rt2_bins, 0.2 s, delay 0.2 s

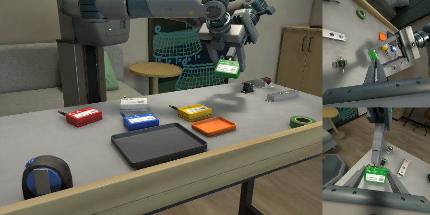R 763 -254 910, 6 65 -76, 99 -11 -2, 79. L 759 -221 936, -10 -76 -64, -33 -58 74, 7. Camera 992 -1201 1095, -43 84 -34, 89 46 0

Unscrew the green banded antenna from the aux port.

0 128 128 128 128 128 128 126 128 128 128 146 191 186 255
